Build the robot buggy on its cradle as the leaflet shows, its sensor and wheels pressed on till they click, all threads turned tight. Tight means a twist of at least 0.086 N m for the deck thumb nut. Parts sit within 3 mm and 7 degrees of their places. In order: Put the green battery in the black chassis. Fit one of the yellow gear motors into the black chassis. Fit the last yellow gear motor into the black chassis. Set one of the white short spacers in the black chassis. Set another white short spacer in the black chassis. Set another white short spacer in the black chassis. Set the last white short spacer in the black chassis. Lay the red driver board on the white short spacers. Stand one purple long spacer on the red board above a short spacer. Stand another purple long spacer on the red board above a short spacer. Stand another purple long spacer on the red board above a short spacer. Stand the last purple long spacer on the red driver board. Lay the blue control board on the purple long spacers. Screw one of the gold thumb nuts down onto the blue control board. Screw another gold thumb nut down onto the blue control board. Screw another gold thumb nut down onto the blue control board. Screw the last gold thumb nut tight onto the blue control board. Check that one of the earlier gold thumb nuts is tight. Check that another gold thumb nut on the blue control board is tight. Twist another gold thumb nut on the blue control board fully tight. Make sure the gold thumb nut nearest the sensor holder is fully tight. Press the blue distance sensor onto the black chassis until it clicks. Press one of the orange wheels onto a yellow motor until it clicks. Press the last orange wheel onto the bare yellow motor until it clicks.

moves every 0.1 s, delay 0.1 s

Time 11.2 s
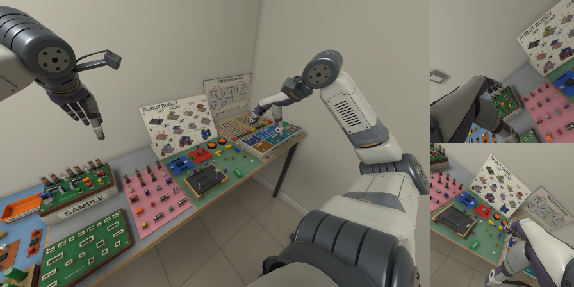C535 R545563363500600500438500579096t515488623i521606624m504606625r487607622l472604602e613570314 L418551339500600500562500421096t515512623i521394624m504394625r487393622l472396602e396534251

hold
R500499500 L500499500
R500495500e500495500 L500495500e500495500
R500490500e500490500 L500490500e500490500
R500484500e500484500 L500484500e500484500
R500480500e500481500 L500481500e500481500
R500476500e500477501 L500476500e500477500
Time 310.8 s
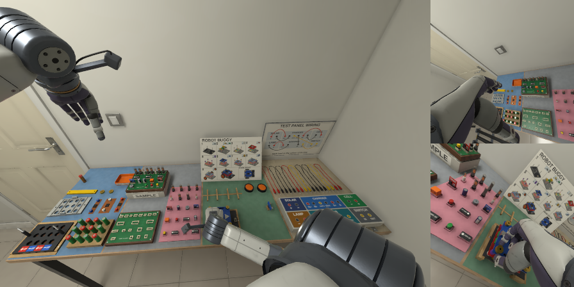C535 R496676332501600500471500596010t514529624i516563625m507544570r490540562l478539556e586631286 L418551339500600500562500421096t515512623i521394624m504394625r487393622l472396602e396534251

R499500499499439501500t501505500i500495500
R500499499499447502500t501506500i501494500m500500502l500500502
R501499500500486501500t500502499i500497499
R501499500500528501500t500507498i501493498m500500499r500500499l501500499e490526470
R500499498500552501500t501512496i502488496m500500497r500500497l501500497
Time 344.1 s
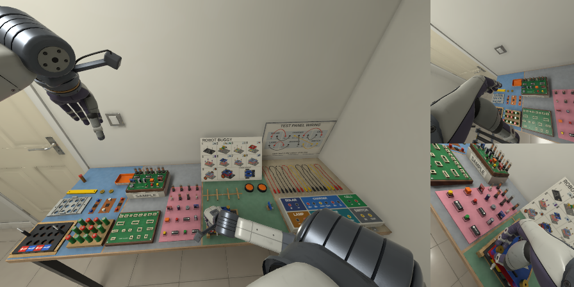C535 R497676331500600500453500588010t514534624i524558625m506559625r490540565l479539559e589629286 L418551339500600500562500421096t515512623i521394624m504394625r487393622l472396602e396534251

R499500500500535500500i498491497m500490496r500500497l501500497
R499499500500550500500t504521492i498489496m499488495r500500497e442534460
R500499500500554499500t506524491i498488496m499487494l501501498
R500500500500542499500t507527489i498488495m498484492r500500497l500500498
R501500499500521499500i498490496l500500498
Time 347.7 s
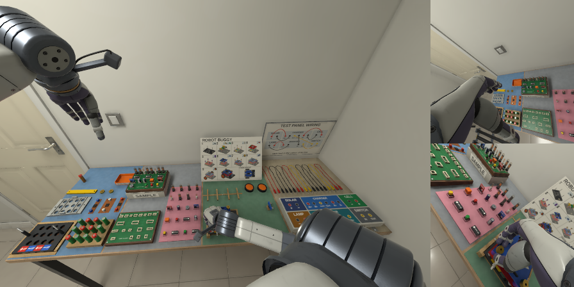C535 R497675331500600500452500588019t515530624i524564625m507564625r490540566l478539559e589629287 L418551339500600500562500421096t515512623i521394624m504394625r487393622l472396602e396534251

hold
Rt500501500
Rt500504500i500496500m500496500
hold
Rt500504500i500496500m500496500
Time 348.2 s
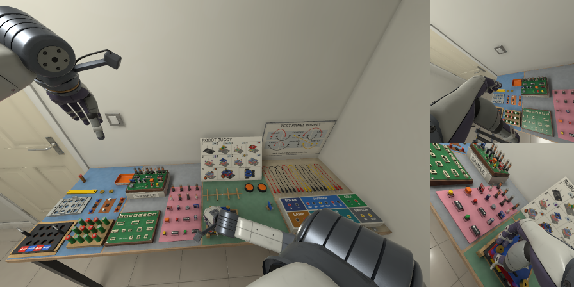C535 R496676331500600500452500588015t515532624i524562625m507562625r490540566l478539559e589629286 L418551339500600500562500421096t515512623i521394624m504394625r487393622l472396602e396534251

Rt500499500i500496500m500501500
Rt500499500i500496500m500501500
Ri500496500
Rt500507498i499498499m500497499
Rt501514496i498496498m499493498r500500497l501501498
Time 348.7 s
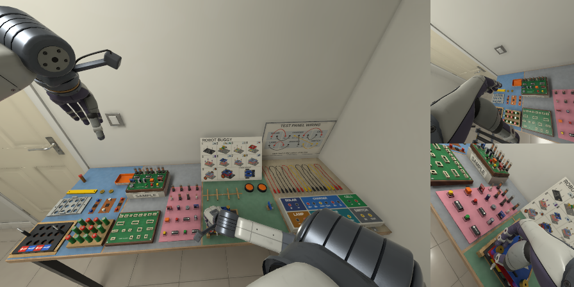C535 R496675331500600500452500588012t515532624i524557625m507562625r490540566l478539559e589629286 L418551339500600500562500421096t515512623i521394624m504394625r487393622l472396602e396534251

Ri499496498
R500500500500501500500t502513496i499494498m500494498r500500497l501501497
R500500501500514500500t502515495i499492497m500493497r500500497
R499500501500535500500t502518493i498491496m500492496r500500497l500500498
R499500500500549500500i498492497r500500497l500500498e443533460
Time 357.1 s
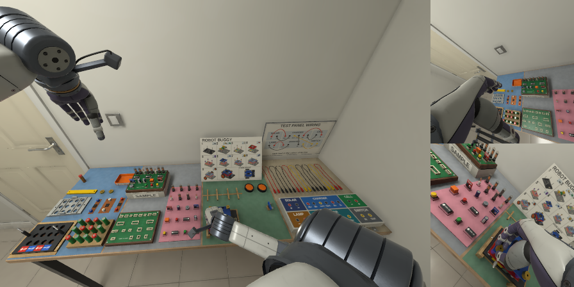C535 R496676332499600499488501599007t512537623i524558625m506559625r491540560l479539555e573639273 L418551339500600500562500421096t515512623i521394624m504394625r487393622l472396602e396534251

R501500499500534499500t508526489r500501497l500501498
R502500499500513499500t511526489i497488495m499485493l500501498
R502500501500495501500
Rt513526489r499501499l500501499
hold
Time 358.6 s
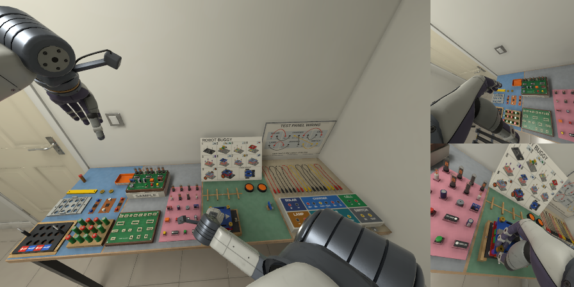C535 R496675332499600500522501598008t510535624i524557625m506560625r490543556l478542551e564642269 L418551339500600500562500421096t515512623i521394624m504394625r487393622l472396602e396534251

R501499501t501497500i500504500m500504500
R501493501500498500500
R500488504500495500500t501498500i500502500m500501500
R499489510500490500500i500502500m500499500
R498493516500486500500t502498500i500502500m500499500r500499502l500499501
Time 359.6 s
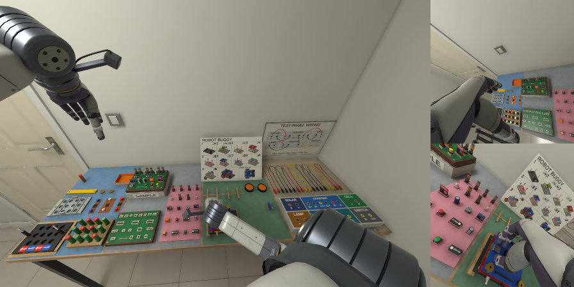C535 R495671343501600500484501599020t514529624i524564626m506564625r490541562l479539557e573637284 L418551339500600500562500421096t515512623i521394624m504394625r487393622l472396602e396534251

R499501521500481500500r500500502l500500502e517485527
R499503519500483500500r500500501e516485525
R499506515500485500500e512488519
R499510509500489501500
R500512504500493500500
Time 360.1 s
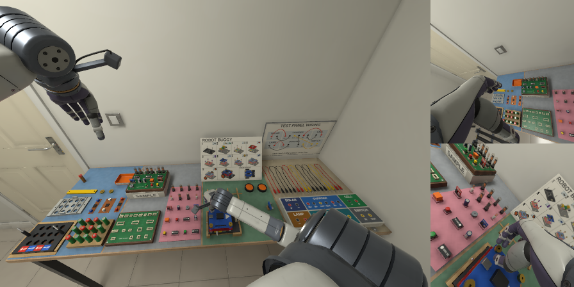C535 R495673353502600500456501590020t515529625i523564626m506565625r490540566l479539560e580631295 L418551339500600500562500421096t515512623i521394624m504394625r487393622l472396602e396534251

R501509501500497500500
hold
R500500499
hold
hold
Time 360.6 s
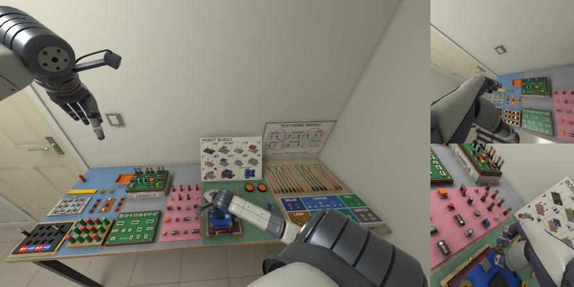C535 R495676353501600500452501588020t515529625i523564626m506565625r490540566l479539560e581630295 L418551339500600500562500421096t515512623i521394624m504394625r487393622l472396602e396534251

hold
hold
R499500500
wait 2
Rt500502500i500498500m500499500
Rt500506500i500494500m500495500
Ri500494500
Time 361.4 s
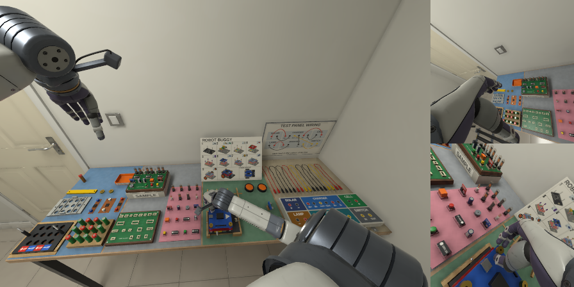C535 R495676353501600500452501588017t515531625i524562626m506563625r490540566l479539560e580631295 L418551339500600500562500421096t515512623i521394624m504394625r487393622l472396602e396534251

Rt500503500i500493500m500495500
Rt500500499i500493499m500495500
Ri500493500m500500499
Rt501510497i499496498m500497498
Rt502522493i498493496m500493496r500500497l500500498
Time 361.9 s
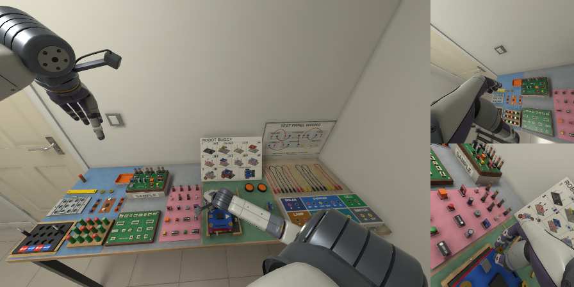C535 R494675353501600500452501588011t515531624i524555627m506559625r490540566l479539560e580630295 L418551339500600500562500421096t515512623i521394624m504394625r487393622l472396602e396534251

Rt502524492i498492495m500491496l501500497
R500500500500513500500i498491496r500500497
R500500501500534500500t502520493r500500497l501501498
R499500500500550500500t502520493i497490496m499491496r500500497l500500498
R500499500501555499500t504523491i497489495m499489495r500500497l500500498e436524475
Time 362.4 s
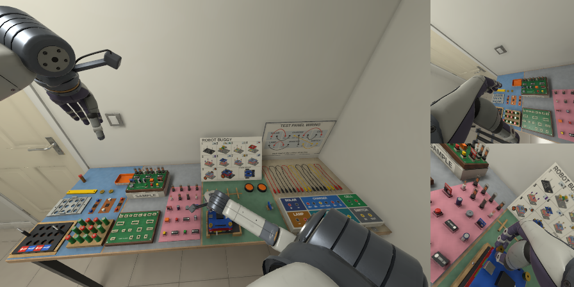C535 R494676353500600499490501599008t512535624i524555625m507560625r490540561l479540556e568638287 L418551339500600500562500421096t515512623i521394624m504394625r487393622l472396602e396534251

R500499500501543499500t507525490i497488495m499487494r500500497l500500498
R500499500501520499500t509527489i497488495m499485493l500501498
R501500500500505499500r500501498l500501498
Rt511527489r500501498l500501498
Rl500501498
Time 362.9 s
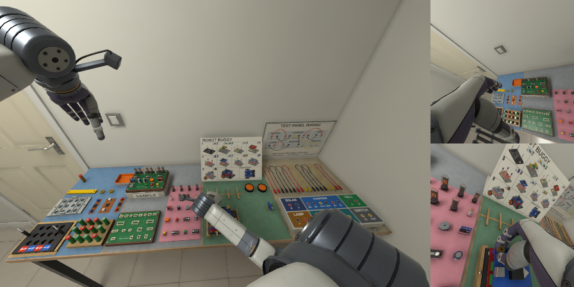C535 R494676353501600499528500596006t510536624i524554625m507560625r490541558l478541552e555642283 L418551339500600500562500421096t515512623i521394624m504394625r487393622l472396602e396534251

hold
Rt512527489r499501499
Rt509519493i498492497m499489495
Rt502506499i499498499m500497499r500500501
Rt499499500i500501500m500501500r501499501
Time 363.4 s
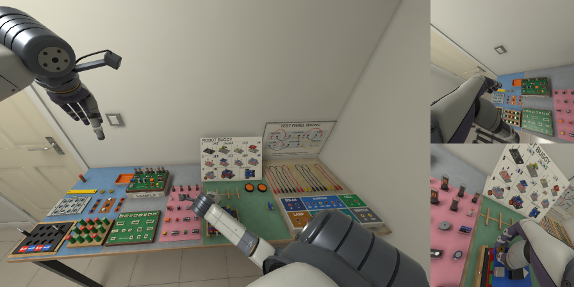C535 R494676353501600499528500596007t511535624i524554625m507561625r490541556l478542551e555642283 L418551339500600500562500421096t515512623i521394624m504394625r487393622l472396602e396534251

Rt500497500i500503500m500503500
Rt501495500i500506500m500505500l500500501
Rt503495500i500509500m500505500r499500503l500499501
Rt504497500i500509500m500501500r499499504l501498505
Ri499505500m500498500r499501505l500499503
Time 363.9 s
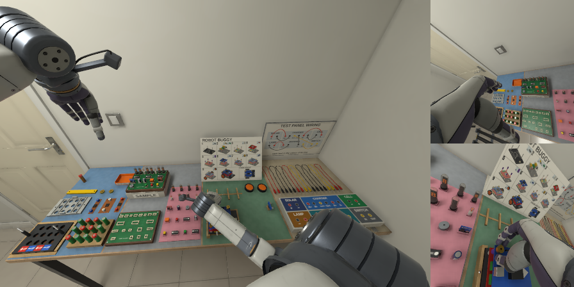C535 R494676353501600499528500596021t513529624i524564625m507566625r490540560l478540553e555642283 L418551339500600500562500421096t515512623i521394624m504394625r487393622l472396602e396534251

Ri499500500r500500505l500499502
Rt501500500r500500504l501498503
hold
Rr500500502
R501500500500487500500l500500501
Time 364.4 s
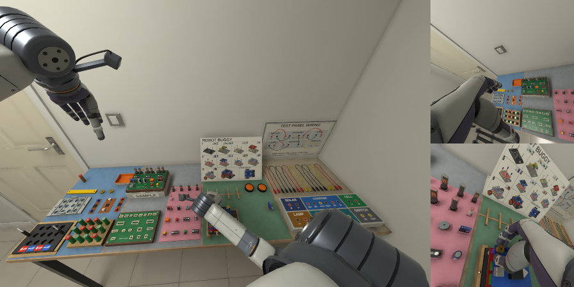C535 R494676353501600499528500596020t515529624i523564625m507564625r490540565l479538558e555642283 L418551339500600500562500421096t515512623i521394624m504394625r487393622l472396602e396534251

R501500501500466500500
R501500500499450501500l500501501e561479522
R501500500499445501500
R501499500499458501500l500501501
R500499500500479501500
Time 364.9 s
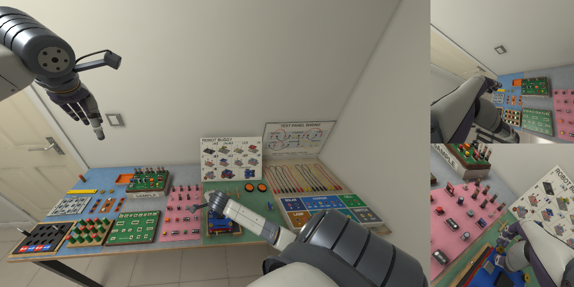C535 R494676354502600500456501590020t515529624i523564625m507564625r490540566l479539559e578632293 L418551339500600500562500421096t515512623i521394624m504394625r487393622l472396602e395534251

hold
hold
hold
R501500500t500504500i500496500m500495500
hold
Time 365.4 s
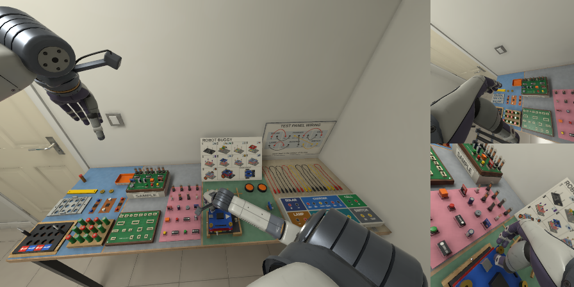C535 R495676353501600500452501588018t515530624i523563625m507563626r490540566l479539559e580631295 L418551339500600500562500421096t515512623i521394624m504394625r487393622l472396602e396534251

Rt500504500i500496500m500494500
Rt500499500i500496500m500499499
Ri500496500
Ri500495500
Rt501507499i499498499m499496499
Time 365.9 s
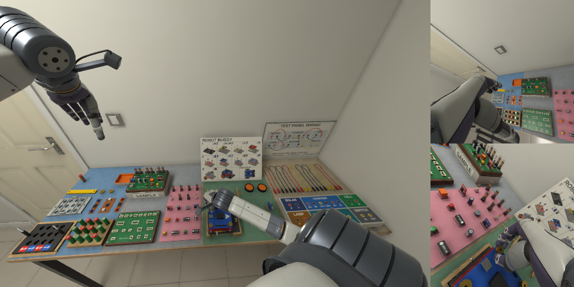C535 R495676353501600500452501588013t515531624i524558626m507560625r490540566l479539559e580631294 L418551339500600500562500421096t515512623i521394624m504394625r487393622l472396602e396534251

Rt502517495i499494497m499491497r500500497l500500498
R500500500500505500500l501500497
R500500500500524500500t502517494i499492497m500491496r500500497
R500500500500543500500t501518494i498492497m500490496r500500497l501501497
R500500500500554499500t501517494r500500497e440527473
R500500499501551499500t503520493i498492497m499488494r500500497l500500498
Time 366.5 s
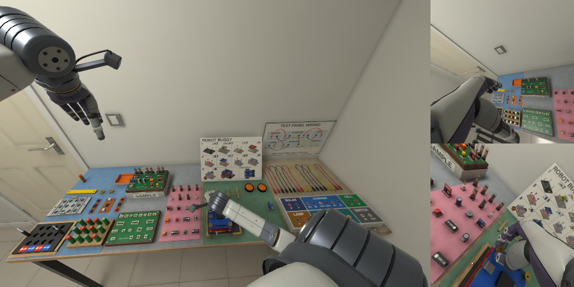C535 R494676353500600499489501599009t513534624i524556624m507560626r490540562l479540555e565639285 L418551339500600500562500421096t515512623i521394624m504394625r487393622l472396602e396534251

R500500500501533499500t506522491i498491496m498486493r500500497l500500498
Rt509524490i498491496m498484492l500500498
Rr500501497l500501498
Rt511523491
R501499500t512523491m499484492l500501499
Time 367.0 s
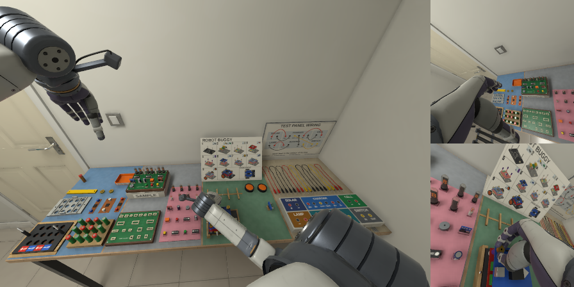C535 R494676353501600500528500596006t509536623i524554624m506559625r490541558l479540552e555642282 L418551339500600500562500421096t515512623i521394624m504394625r487393622l472396602e396534251

R500500500
Rr500501499l500501499
hold
Rt512524490r500501499
hold
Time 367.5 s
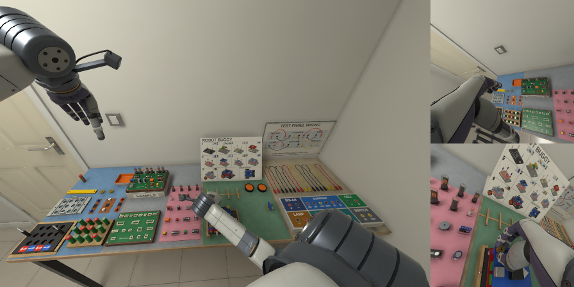C535 R494676353501600500528500596006t511536623i524555624m505559625r490542556l478542551e555642282 L418551339500600500562500421096t515512623i521394624m504394625r487393622l472396602e396534251

Rt510520493i498493498m500488494r500501500
Rt503508498i499497499m500495498
Rt499499500i500501500m500501500r500499500
Rt500497500i500503500m500503500r500499500
Rt500496500i500504500m500504500
R501494500500498500500t501497500
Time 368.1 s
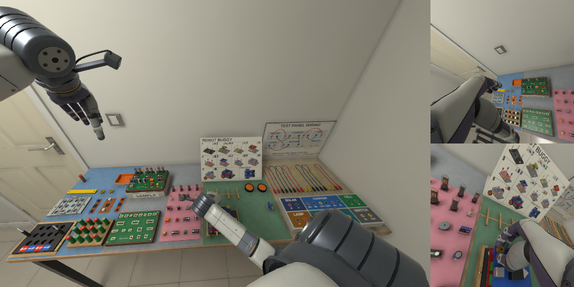C535 R494676353501600500528500596012t510533623i524557624m504561625r490542556l478542551e555642282 L418551339500600500562500421096t515512623i521394624m504394625r487393622l472396602e396534251

R503488500500495500500i500502500m500502500
R510488501500490501500
R517492501500485501500t502499500i500502500m501501500r500500503l500499503
R522496501500482500500t503499501i500503501r500499503
R523497501500480500500t503499501i500503501m501501500r500499507l501498506
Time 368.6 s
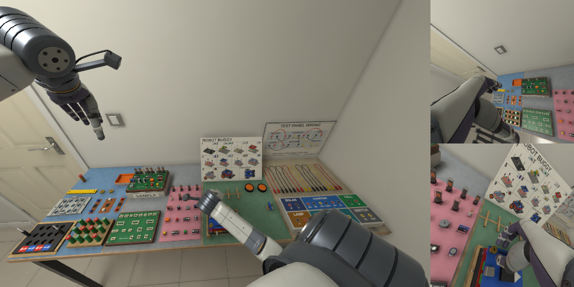C535 R499671354501600500511500599017t512530623i524561624m505564625r490541558l478541552e567639284 L418551339500600500562500421096t515512623i521394624m504394625r487393622l472396602e396534251

R523498502500480501500i500503501l500499503
R523499502500480501500m501500500l500500503
R523501502500479500500t501500500r500500502l500500502
R522502501500480500500r500500502e544472509
R522504501499481500500l501499502e540471509
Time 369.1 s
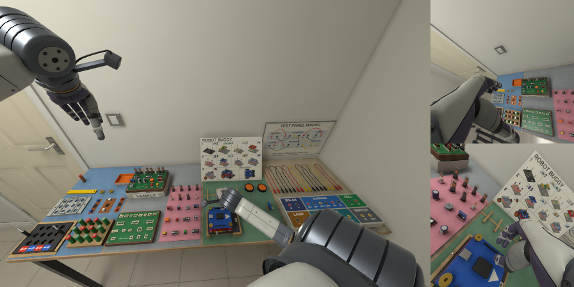C535 R511671355501600500475500597020t514529624i524564626m506564625r491540564l478540558e589628287 L418551339500600500562500421096t515512623i521394624m504394625r487393622l472396602e396534251

R518506501499483501500e532474507
R512509502500487501500e521481505
R506511501500492500500
R502509500500496500500
hold
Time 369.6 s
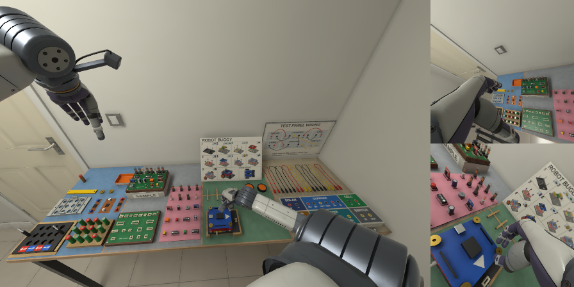C535 R518675355500600499453501588020t515529624i524564626m506564625r491540566l479539559e599620289 L418551339500600500562500421096t515512623i521394624m504394625r487393622l472396602e396534251

hold
hold
Rt500505500i499494500m500495500
hold
Rt501500500i500494500m500495500
Rt500499500i500494500m500494500
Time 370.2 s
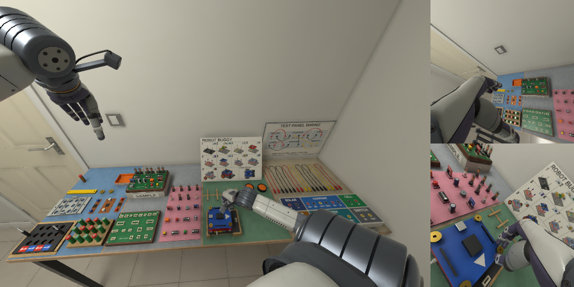C535 R518676355500600500453500588013t515532625i523560626m506560626r491540566l479539559e599620289 L418551339500600500562500421096t515512623i521394624m504394625r487393622l472396602e396534251

Ri500499500m500494500
Rt501506499i499497499m500498499
Rt502518495i498493497m499495497r499500498l500500498
Rt503523492i498490496m499493495r500500497
R500500500500510500500m499492495r500500497l501500497
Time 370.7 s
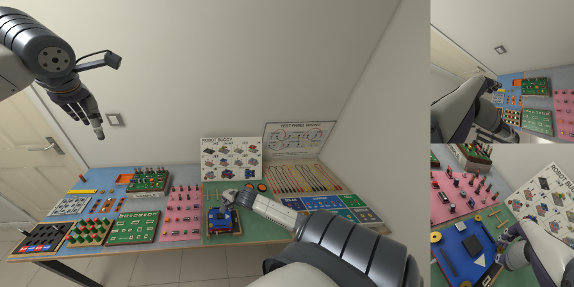C535 R518676355500600499453500588010t515533624i523557626m506557625r490540564l479539558e599620289 L418551339500600500562500421096t515512623i521394624m504394625r487393622l472396602e396534251

R500500500500530500500t503522492i498489496m500490495r500500497
R499500501500547500500t503524491i498487495m500488495r500500497l501501498
R500500501500555499500t504526490i497486495m499487494r500500497l500500498e433544473
R500500500500547499500t505528489m499485493r500500497l500500498
R500500500500526499500t508528488i497489495l500500498
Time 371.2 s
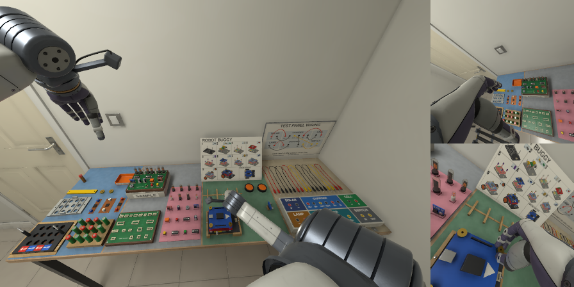C535 R518676355499600499522501598006t510535624i524554625m506558626r490540560l479539554e575638277 L418551339500600500562500421096t515512623i521394624m504394625r487393622l472396602e396534251

Rt510527489m499484492r500501497l500501498
Rt512527489l500501498
hold
Rt513527489r499501499l500501499
hold
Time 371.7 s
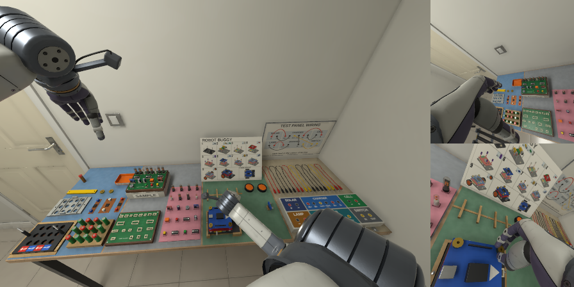C535 R517676355500600499529501596006t510535623i524553625m505558626r490541557l479541552e572639276 L418551339500600500562500421096t515512623i521394624m504394625r487393622l472396602e396534251

hold
Rm500484491r500502499l500501499
hold
R500500500t514527488i497489495
hold
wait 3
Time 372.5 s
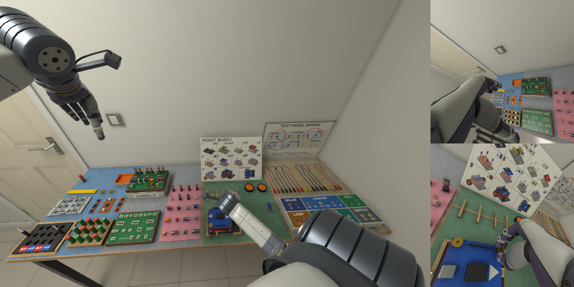C535 R517676355500600499528500596007t511535624i525554625m507559626r490543556l478542550e572639276 L418551339500600500562500421096t515512623i521394624m504394625r487393622l472396602e396534251

R500500500500500500500t509517494i497493497m498489495
Rt502503499i499499499m500498499
Rt500498500i500502500m500502500
R500499500t500496500i501504500m501503500
R500494500500498500500t502495500i501508500m500505499r500499501l500499501
R500489498500496500500t502498500i500505500m500502499r500499502
R501489493500491500500t502498501i499506501m499503500r500497504l501498505
R501492488500487500500t502499501r500498506l501498505
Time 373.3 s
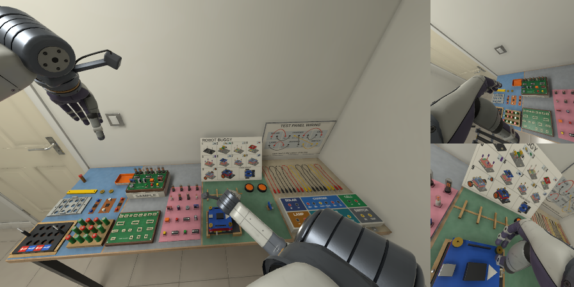C535 R517673355500600500525500597018t512530624i525562625m507564625r490542557l478541551e575638276 L418551339500600500562500421096t515512623i521394624m504394625r487393622l472396602e396534251

R501495484500484500500t502499500i499502500m499501500r500499504l501498504
R501497482500483501500t502500500r500500502l500500504
R501499481500483501500r500500502
R501500481500482500500l500500502
R501500481500482500500r500500502l501500501
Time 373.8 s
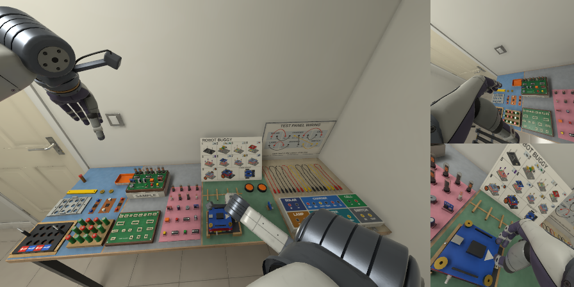C535 R518671346500600500496500600021t515529624i524564625m506565625r490540563l478539558e588632273 L418551339500600500562500421096t515512623i521394624m504394625r487393622l472396602e396534251

R501500482499482500500r500500502l501500501e529480500
R502501482499482500500r500500502e528479502
R502502482500483500500r500500502e526479503
R501505484500484501500e522481502
R501506488500486501500
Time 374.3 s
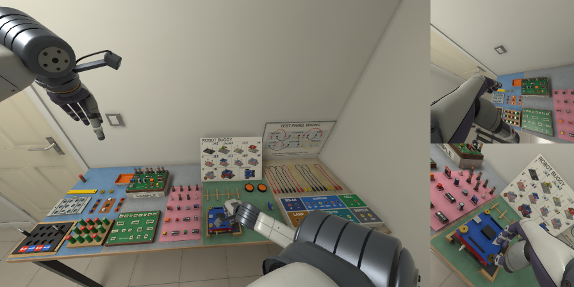C535 R519671337501600500465501594021t515529624i524564625m506565625r490540566l479539559e602622273 L418551339500600500562500421096t515512623i521394624m504394625r487393622l472396602e396534251

R501509493500490500500
R501511497500494500500
R500508499500497500500
R500504500
hold
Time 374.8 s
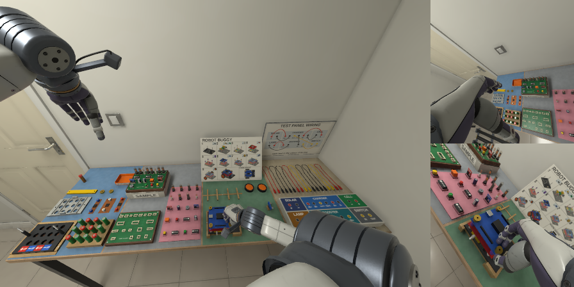C535 R519676334500600500453500588021t515529624i524564625m506565625r490540566l479539559e604619274 L418551339500600500562500421096t515512623i521394624m504394625r487393622l472396602e396534251

hold
hold
Rt500505500i500496500m500496500
hold
Rt500505500i500496500m500496500
Rt500500499i500496500m500495500
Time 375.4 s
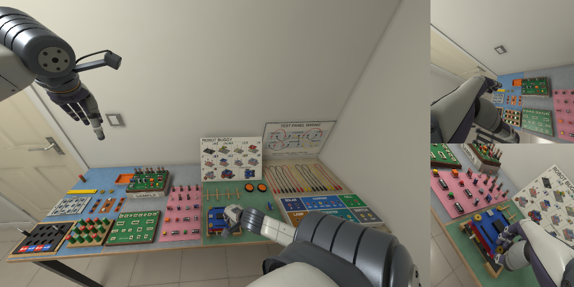C535 R519676334500600500453500588014t515531625i524560625m506561625r490540566l479539559e604619274 L418551339500600500562500421096t515512623i521394624m504394625r487393622l472396602e396534251

Rt500499499i500496500
Ri500496500m500495500
Ri499499500m500499500
Rt501512497i499497498m500497498r500500499l500500499
Rt502522493i498492497m499492496r500500497l500500497
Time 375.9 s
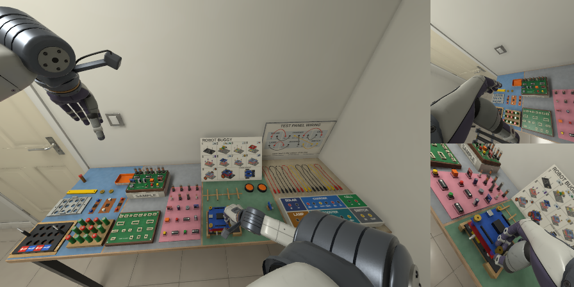C535 R519676334500600500453500588011t515531624i524557625m506557625r490540566l479539559e604619274 L418551339500600500562500421096t515512623i521394624m504394625r487393622l472396602e396534251

Rt503528489i497488495m499488494
R499500500500512500500r500500497l501500497
R499500501500532500500i497487495r500500497l501501498
R499499500500548500500r500500497l501501498e438547455
R499499500500555499500r500500497l500500498
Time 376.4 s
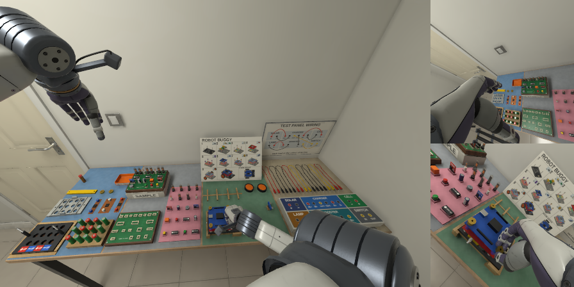C535 R519676334500600500488500599008t514534623i523557625m506556625r490540561l479540555e591630262 L418551339500600500562500421096t515512623i521394624m504394625r487393622l472396602e395534251

R499500500500545499500r500500497l500500498
R499500500500525500500
Rm500487493r500501498l500501498
hold
hold
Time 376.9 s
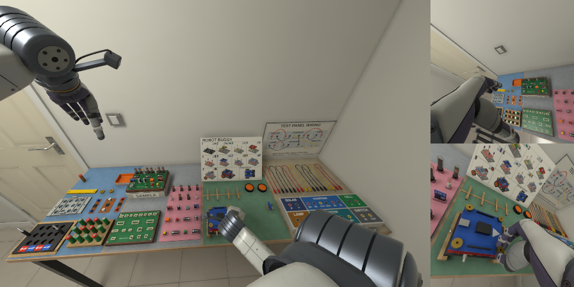C535 R519676334500600500529500596008t512533623i523556625m508557625r491541558l479541552e574638255 L418551339500600500562500421096t515512623i521394624m504394625r487393622l472396602e396534251

Rt507526490i498488495r499501499l500501499
hold
hold
Ri498489495m497487493r500501499
Rt503514496i499494498m498493497
